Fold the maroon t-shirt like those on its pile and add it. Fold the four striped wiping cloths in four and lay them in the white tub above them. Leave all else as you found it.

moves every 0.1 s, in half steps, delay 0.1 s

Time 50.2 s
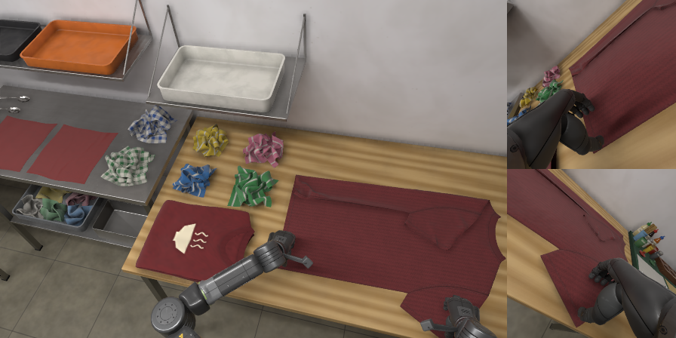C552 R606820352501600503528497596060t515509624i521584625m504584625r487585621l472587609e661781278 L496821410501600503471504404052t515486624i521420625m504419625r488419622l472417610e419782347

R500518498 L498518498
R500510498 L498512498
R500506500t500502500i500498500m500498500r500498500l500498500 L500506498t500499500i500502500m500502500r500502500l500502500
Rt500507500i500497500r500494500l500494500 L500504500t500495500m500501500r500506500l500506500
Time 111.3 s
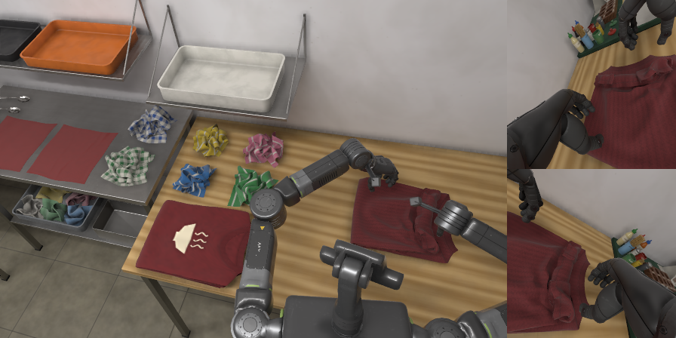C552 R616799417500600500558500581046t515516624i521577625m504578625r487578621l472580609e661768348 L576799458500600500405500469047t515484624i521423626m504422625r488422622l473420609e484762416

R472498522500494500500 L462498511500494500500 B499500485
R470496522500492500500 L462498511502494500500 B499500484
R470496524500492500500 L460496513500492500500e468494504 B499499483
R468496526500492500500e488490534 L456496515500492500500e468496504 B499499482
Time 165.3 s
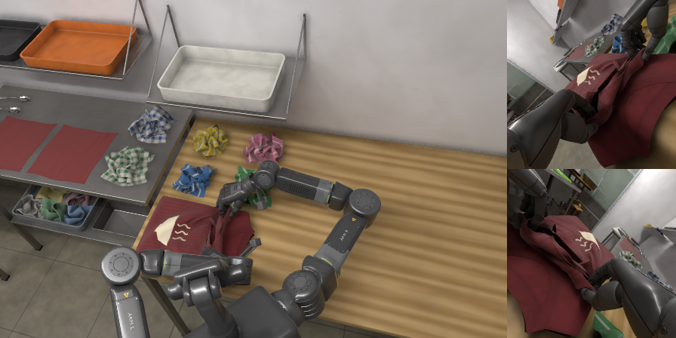C552 R449811448478598499402478496002t524542623i521562626m505556624r487553622l472554609e553779423 L438811398483598512578521440004t514460623i522442625m504441626r487448622l472446609e393743367

hold
R502502496500500496500t494518492i499483494 L502500496t504480492i498514495
R504502496t493508497i500489497m499499500r500503500l500504500 L504500496498500496500t503491496i498507497m500505498r500497500l500496500
R506502496500500494500t492496501i500496499m499503501r500507500l500506500 L506500496t502502500i499501499m500501499r500493500l500494500
R506502496500500494500t492493501i501498499m499504501r500507500l499507500 L506500496498500496500t502506501i500499500m500500499r500493499l500493500
R504500496500500494500t492490501i501501499m500507501r500508500l500507500 L504498496498500496500t501509501i500495500m500496500r501490499l500493500
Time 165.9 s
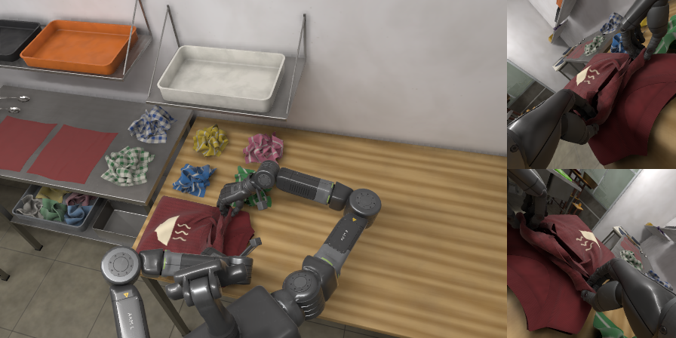C552 R450811448480598499402480496010t519536625i521562626m504559625r487558622l472560609e553779423 L439811398485598511578519440009t515464624i521441625m504440625r487442622l472441609e393743367

R504498496500500494500t494495500i501498499m500504500r500503500l500503500 L502496496498500496500t501506501i500496500m500498500
R502498496t495492499i500503499m500508500r500506500l501507500 L502496498498500496500t500508500i500493500m501494500r500493500l500493500
R502496496502500496500t497496499i500501499m500505500r500502500l500503500 L502496498498500496500t500502500i500497500m501497500r500498501l500497500
R502496496502500496500t499492499i500507499m501509500r500507500l500507500 L504496498498500496500t500505500i500494500m501492500r500495501l500493500
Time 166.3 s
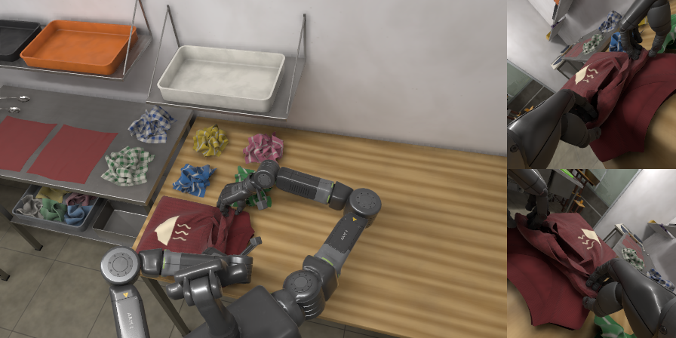C552 R451811448483599499401483496023t513527624i521564625m504566625r487564621l473566609e553779423 L440811398487599510578516440022t515472624i521435625m504435625r488434621l472434609e392744367

R502494496500500494500t502498500i500505500r500504500l500504500 L504494496496500498500t500501500i500498500m500495500r500498500l500497500
R502494496500500494500t503496501i500509500m501509500r500507500l500507500 L502494496496502498500t500506500i500494500m500491499r500494500l500493500
R502494498500500494500i500508500m500508500r500505500 L502494498496502496500t500502500i500498500m500496500r500498500l500498500
R502492496500500494500t501496501i500509500m500509500r500506500l500506500 L502494498498502494500t500507500i500494500m500495500r500494500l500494500
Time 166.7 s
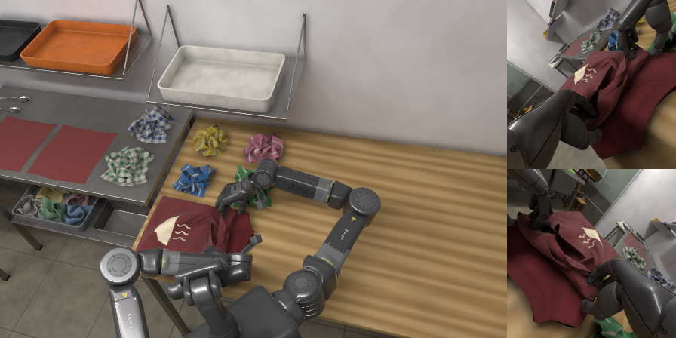C552 R452810448487599499401487496037t515522625i521573625m505575625r487571621l472573610e553778424 L441810398489599508578513439033t515476624i521430625m505427625r488430622l472428609e391744366

R502490496500502492500t500497500i499507500 L502492496498502494500t500503500i500497500m499500501r500497500l500497500
R502488496500502490500t500495500i499508500m499503500r500505500l500505500 L502490496496502494500t500507500i500493500m499496500r500493500l500493500
R502488496500502490500i500504500m499498500 L504488496496502496500t500502500i500498500m500499500r500498500l500498500
R502488496500502490500t500494499m499500500r500506500l500505500 L504488498496502496500t500507500i500494500m500495500r500494500l500494500
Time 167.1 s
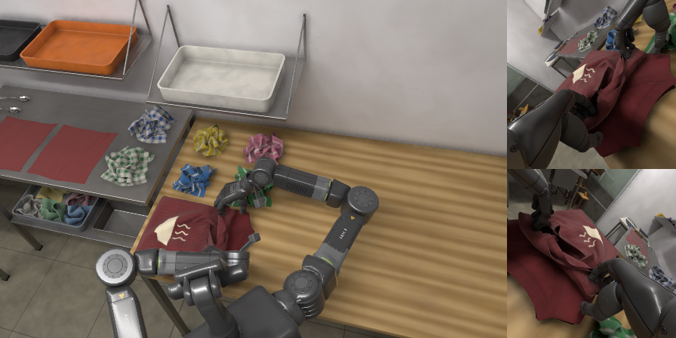C552 R452809447493600499400493497048t515518625i521581625m504580625r487576621l472579610e551777425 L441809397493600505578509438043t515482624i521424625m504424625r488424622l472422609e390744366

R502486496502502492500t500496500i500499501r500504500 L504486498496502494500t500502500i500498500m500499500r500498500l500498500
R502484496502502492500t500494500i500502501m500504501r500506500l500506500 L502484498496502494500t500507500i500493500m500494500r500493500l501495500e492490496
R502484496500502492500m500503500 L502486496496502494500m500495500l501496500e496482490
R500488498500502494500 L502490496l500496500
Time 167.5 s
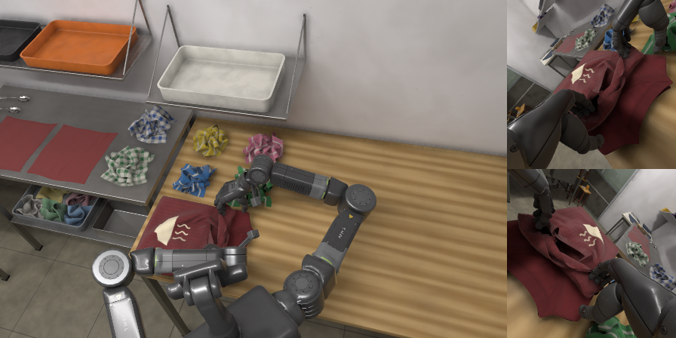C552 R453806447498600500400498499056t515512625i521583626m504582626r487583621l472585610e549776426 L442806397497600503577504437054t515487625i521418625m504419625r488418622l473417609e388742365

hold
R500498498 Ll500499500
hold
hold
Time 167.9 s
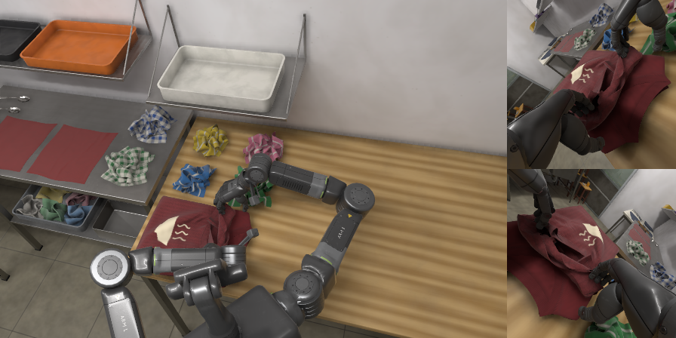C552 R453806447500600500400500500057t515511625i521583626m504583625r487583621l472586610e549776426 L442806397497600502577503436057t515489624i521417625m504417625r488417622l473415609e388741364

hold
L498498498
R498500498 L498500498
hold
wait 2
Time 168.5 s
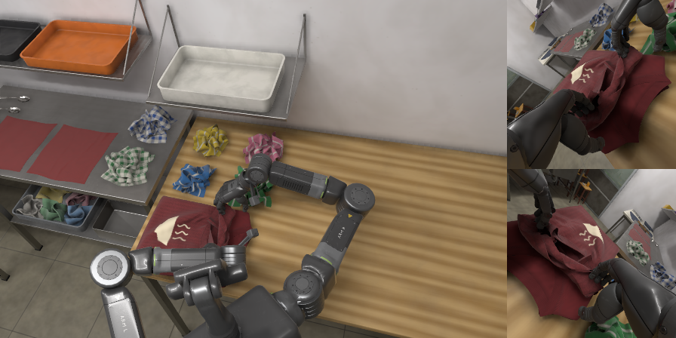C552 R453806447500600500400500500057t515511625i521583626m504583625r487583621l472586610e549776426 L442806397497600502577503436057t515489624i521417625m504417625r488417622l473415609e388741364

R496480496500500498500m500501500 L496478500498500498500t500501500m500499500r500499500l500499500e498476488
R492462494500500496500t500498500i500502500m500502500r500502500l500502500 L492460506t500502500i500498500m500498500r500498500l500498500e494458478
R482446492500500492500 L484442510496502496500e486456472
R474444492500500490500t500497500i500503500m500503501r500503500l500502500 L478442514494504494500t500503500i500497500m500498500r500498500l500498500e478462470
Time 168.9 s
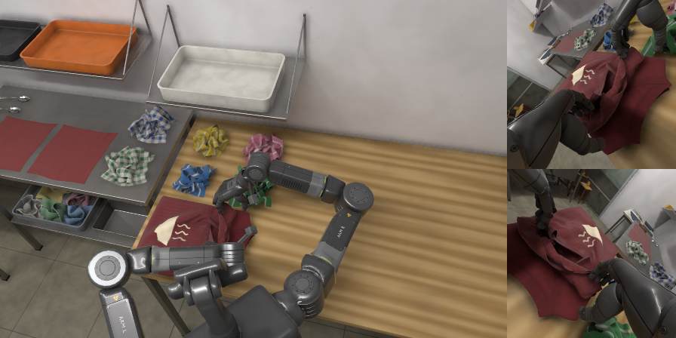C552 R452802447501600500400501500059t515510625i521584626m504584625r487584621l472587610e545774428 L441801398498600501577502436059t515490625i521416625m504416625r488416622l473413609e387735361

R462458493500500488500 L466456516492504490500m500498500r500498500e466478472
R452480493500500486500t500497500i500503500m500503500r500503500l501502499 L458480515492502490500t500503500i500498500m500498500r500497500l500498500
R438502493500500484500e428484529 L446504513492502490500i500498500m500498500
R432514495500500484500 L442520513492502490500t500502500i500498500m500498500r500498500l500499500
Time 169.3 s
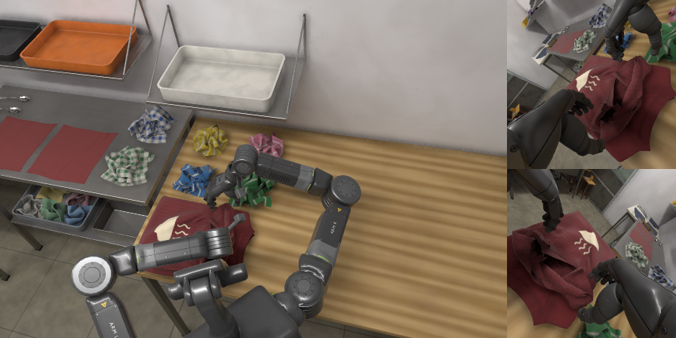C552 R445795446510600500400510500065t515507625i521587626m504587626r487587621l473588610e533771434 L435795401504600496576494435064t515493625i521414625m504414625r488413622l472410609e378733356

R450524495500500488500 L458530509494502492500
R474532494500500494500l499504499 L480534504496502496500
R496538494502500498500 L498536500
R502540494 L502538500
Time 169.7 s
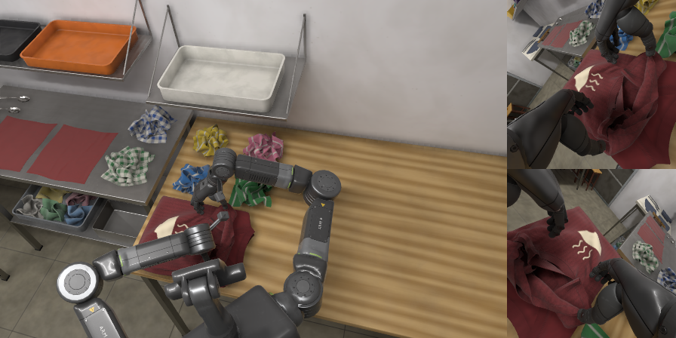C552 R436801445517599500401517499067t515506625i521588626m503588625r487588621l473588609e526771436 L428801403509599492574488434067t515494625i521412625m504412625r488412622l472410609e373739355

R502532496 L502530498
R500520496 L502520498
R510508494 L510508496
R522502490500500500500 L520504492
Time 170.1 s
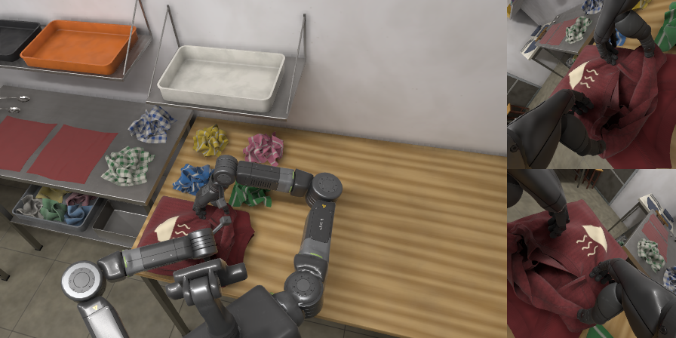C552 R437807445517598500402517499067t515506625i521588626m503588625r487588621l473591609e527774436 L428806403509599492574488434067t515494625i521412625m504412625r488412622l472410609e373741357

R534500488 L532502488
R542500487m501500500 L540500487
R548500487 L544500487
R550500485 L546498487
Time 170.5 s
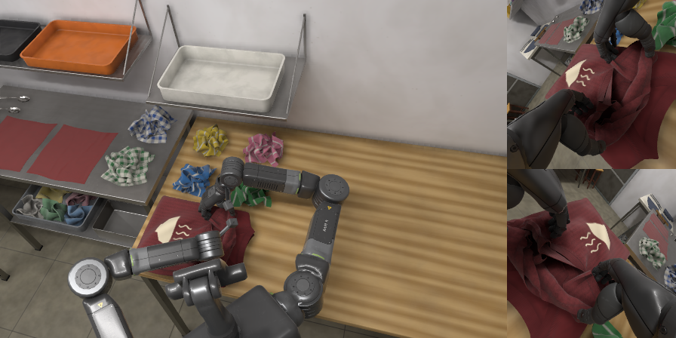C552 R444807443517599500401517499067t515506625i521588626m504588625r487588621l473591609e535774433 L435807402509599492574488434067t515494625i521412625m504412625r488412622l472410609e379741360

R548500485 L544500487
R546500485 L544500487
R542500487 L540502487e534496512
R540500487 L538502487e534498512
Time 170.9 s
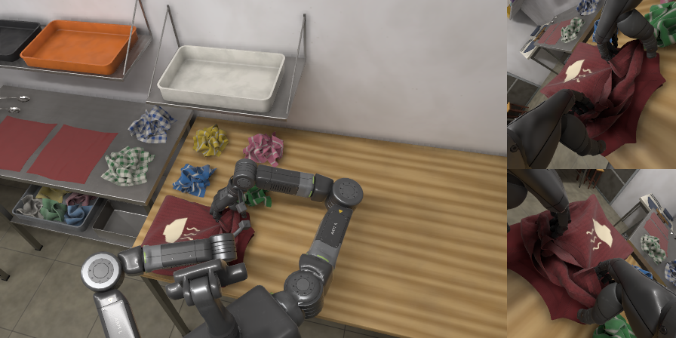C552 R454808441517599500401517499067t515506625i521588626m504588625r487588621l473591609e544775429 L444808400509599492574488434067t515494625i521412625m504412625r488412622l472410609e386741363

R540502489 L538502489e536500513
R538502489 L538504489e534502512
R530502490 L530504490
R522498492 L522500492
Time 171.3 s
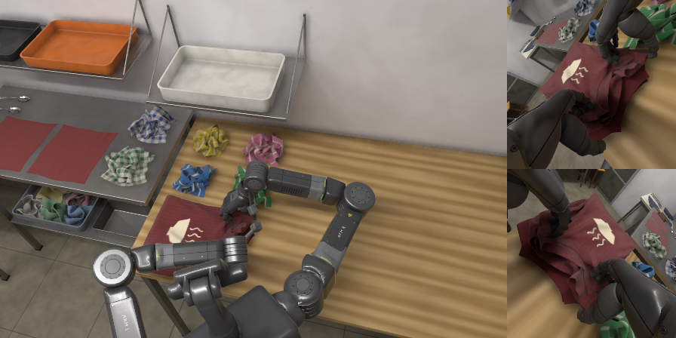C552 R461809439517599500401517499067t515506625i521588626m504588625r487588621l473591609e551774425 L451809398508599492574488434068t515494625i521412625m504412625r488411622l472410609e392741365

R512498494 L512500494
R504498496
hold
hold
hold
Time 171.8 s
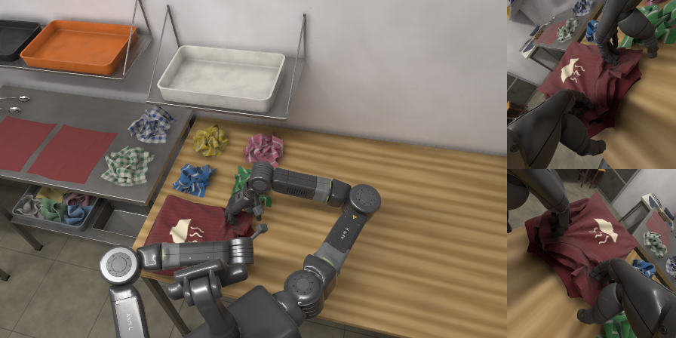C552 R464809438517599500402517499067t515506625i521588626m504588625r487588621l473591609e552774424 L454809397509599492574488434068t515494625i521412625m504411626r488411622l472410609e393741366

hold
hold
hold
Lm501501501
hold
hold
Lm500501500
hold
Lm500501499
hold
hold
hold
hold
hold
Lm499501500
hold
hold
hold
hold
hold
Lm501500500
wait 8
Lm500501501
hold
hold
Lm499501500
hold
hold
hold
Lm500500499
hold
Lm501500499
hold
hold
hold
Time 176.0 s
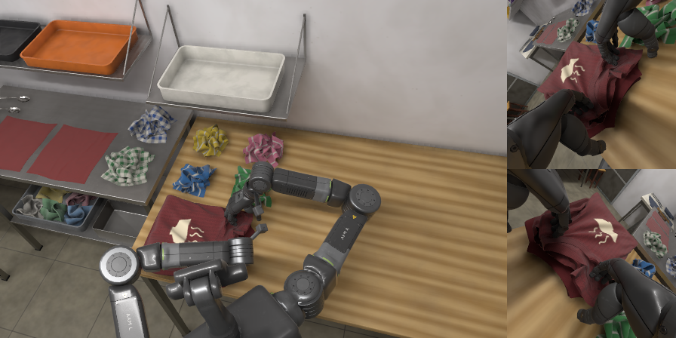C552 R464809438517599500401517499067t515506625i521588626m504588625r487588621l473591609e552774424 L454809397509599492574488434068t515494625i521412625m504412625r488411622l472410609e393741366

hold
Lm500501501
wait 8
Lm500500499
hold
hold
hold
hold
hold
hold
Lm499501501
hold
hold
Lm500501500
hold
Lm501501500
hold
hold
hold
hold
hold
hold
Lm500500499
hold
hold
hold
R502498496 L502500496
R516500494 L516502490
R530502494 L530504484m500501501
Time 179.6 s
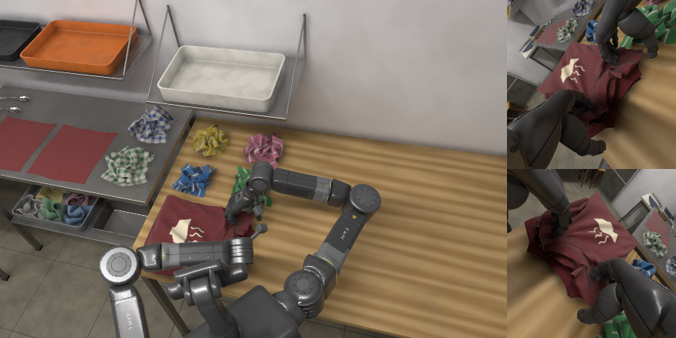C552 R464809438517598500402517499067t515506625i521588626m504588625r487588621l473591609e553774423 L454809397509599492574488434068t515494625i521412625m504412625r488411622l472410609e394741366

R536502495 L534504482
R530502492 L528502486
R520498494500500502500m499500500 L516498488
R510494498500502502500 L508494490502502500500
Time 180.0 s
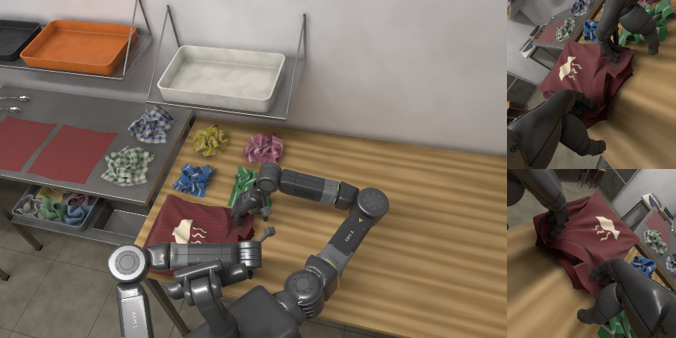C552 R470810437517599500401517499067t515506625i521588626m504588625r487588621l473591609e559774419 L460810395508599492574488434068t515494625i521412625m504412626r488411622l472410609e399741367

R504492498
hold
hold
R500498498
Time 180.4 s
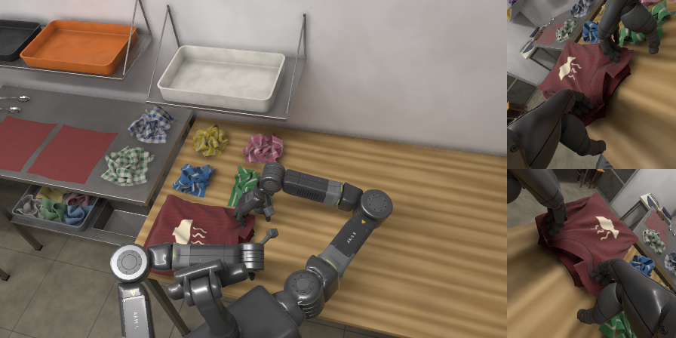C552 R471809437516599500401516500067t515506625i521588626m503588625r487588621l473591609e559774419 L460809394508599492574489433068t515494625i521412625m504412626r488411622l472410609e400741367

Lm500499500
hold
R500484498500500502500 L498484496502502502500
R502462498500502506500 L496462496504506504500
R502442498500506510500 L492444494506510506500e500458480
R502436498502508510500 L486440494508514506500e496444470
R496440502502508510500 L478442496508516506500e489428456
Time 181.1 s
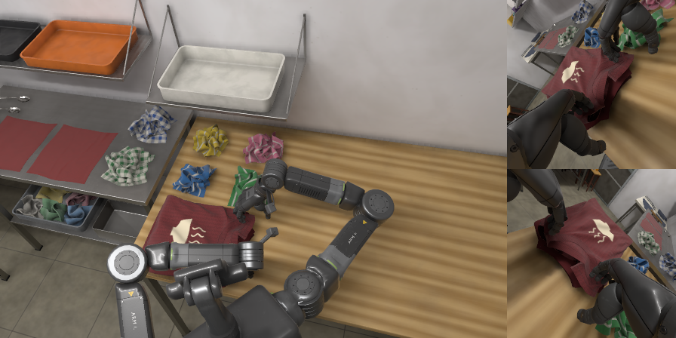C552 R472802438512599499401512503067t515506625i521588626m503588625r487588621l473591609e560772418 L459802394505600495571493430068t515494625i521412625m504411626r488411622l472410609e399734364

R490446508502510510500 L468446498506518504500e477434452
R482448516500510510500 L454448501504520504500e457450453
R478450522500510508500 L442450503504520504500
R470452528502512508500 L428452507504520504500
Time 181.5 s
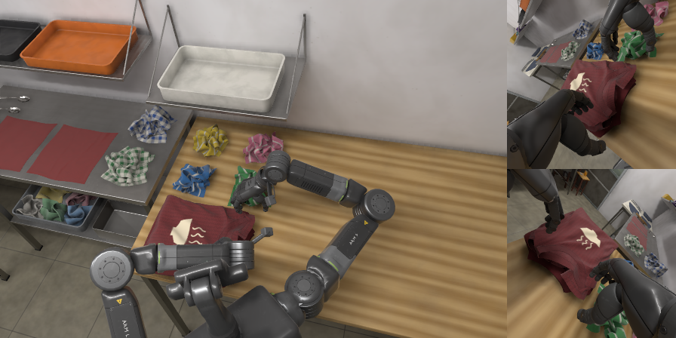C552 R469791440505600499401505509067t515506625i521588626m503588625r487588621l473591609e558771420 L452792394501600498561498421068t515494625i521412625m504411626r488411622l472410609e391724355

R464454531502512508500e470486524 L418452509506520502500
R457454535502512508500 L408454511506522502500
R453454539502512508500 L398454511506522504500
R462466531502510508500 L416464509504516504500
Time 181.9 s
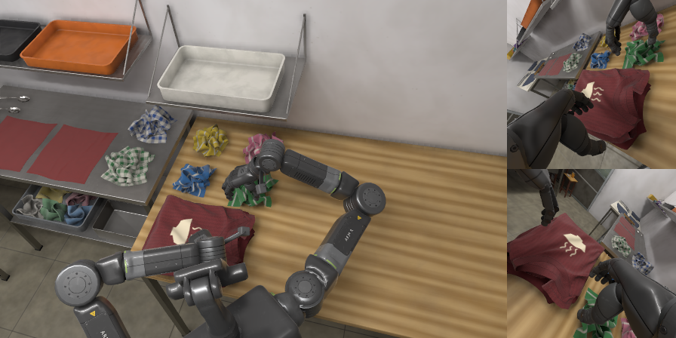C552 R462783447499600500401499517067t515506625i521588626m503588625r487588621l473591609e551768425 L436783396499600502549502413068t515494625i521412625m504411626r488411622l472410609e372724344

R480480518 L452480503
hold
L502498498500500500500
hold
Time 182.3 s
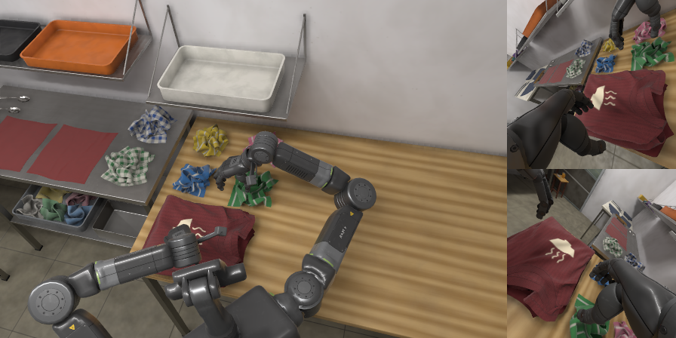C552 R458779451496600500402497521067t515506625i521588626m503588625r487588621l473591609e548768426 L427780398498600503544504410068t515494625i521412625m504411626r488411622l472410609e367725341

L498498496
R496498496 L498498496 B501500495
B504501485
B507501473
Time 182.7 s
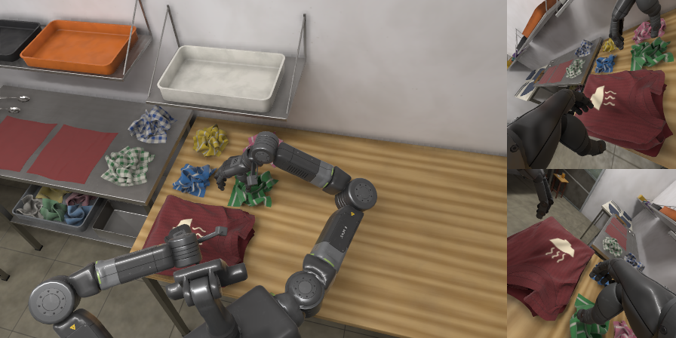C552 R459779451497600501402497521067t515506625i521588626m503588625r487588621l473591609e550768426 L428780398499600503544503410068t515494625i521412625m504411626r488411622l472410609e367725343

B509502463
B511502455
B513503446
B515503438
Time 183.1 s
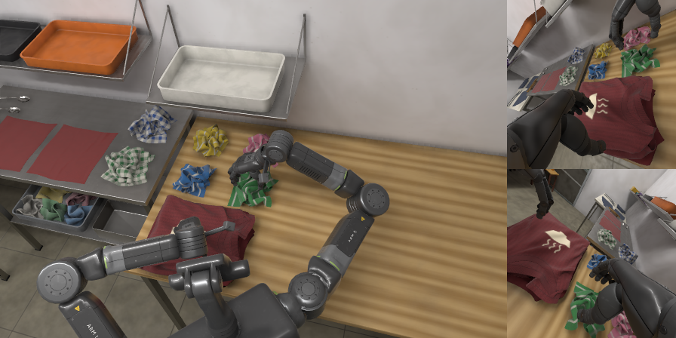C552 R473780454497600501406497533067t515506625i521588626m503588625r487588621l473591609e561768418 L436780406499600503533503406068t515494625i521412625m504411626r488411622l472410609e369725360

B516503431
B518503427
B519503422
B520503420
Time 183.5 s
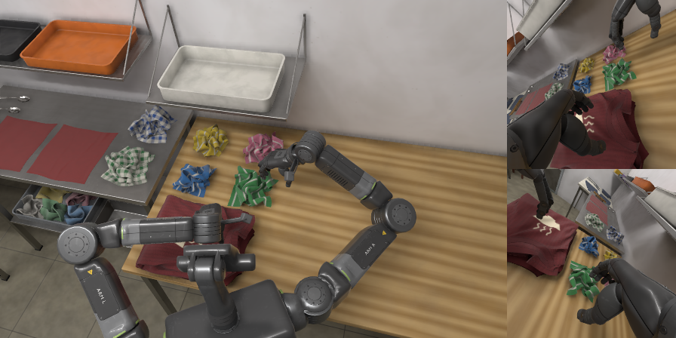C552 R498779456497600502415496552067t515506625i521588626m503588625r487588621l473591609e578768401 L452780416499600503512503401068t515494625i521412625m504411626r488411622l472410609e377725386

B519503420
B519503420
B519503422
B518503427
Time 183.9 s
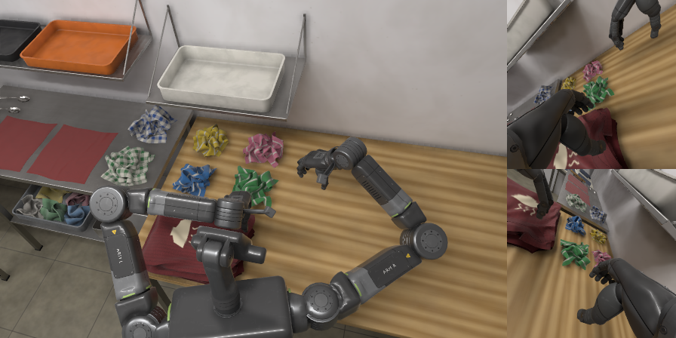C552 R527780452497600502429496571067t515506625i521588626m503588625r487588621l473591609e591768379 L472780424500600503488503401068t515494625i521412625m504411626r488411622l472410609e393725413

B517503432
B515502438
B513502447
B510502456
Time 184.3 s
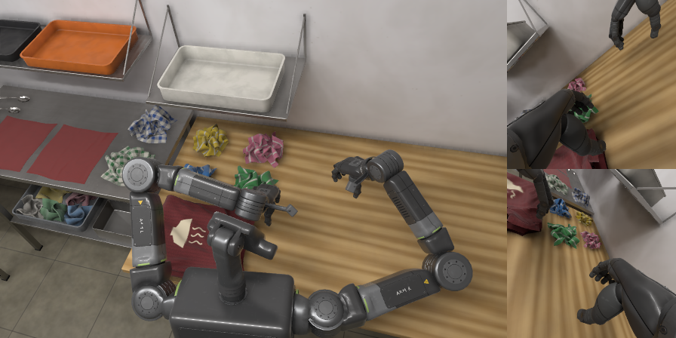C552 R550780443498600503445496583067t515506625i521588626m503588625r487588621l473591609e598768361 L491780427501600503469503405068t515494625i521412625m504411626r488411622l472410609e409725430

B508502465
B506501475
B504501485
hold
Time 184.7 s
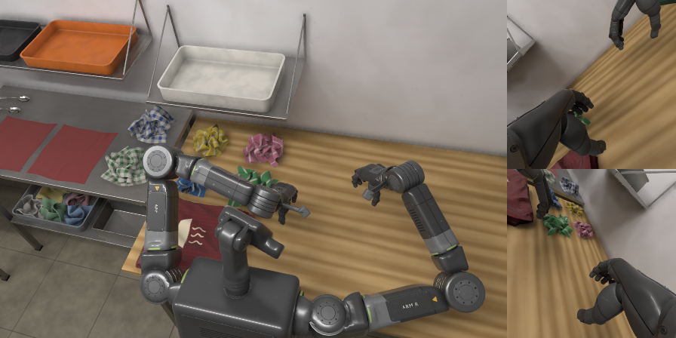C552 R560779437498600503453496588067t515506625i521588626m503588625r487588621l473591609e600768352 L500780427501600503460503408068t515494625i521412625m504411626r488411622l472410609e417725437

hold
hold
hold
hold
